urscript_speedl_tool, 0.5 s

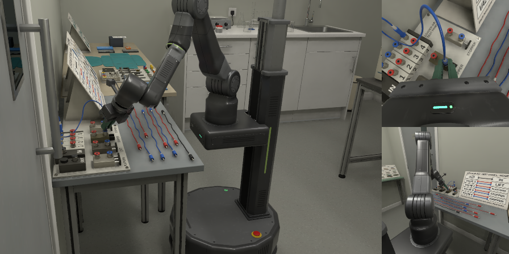R -290 520 1271, -50 77 40, 62 0 78, 11. Base. Camera 590, 1 38 93, 100 -4 0

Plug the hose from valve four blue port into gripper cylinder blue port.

speedl(in_tool([-0.008, 0.001, 0.010, 0.00, 0.00, 0.00]), a=5)
rq_move(254)
set_base([0.000, 0.000, 0.000])
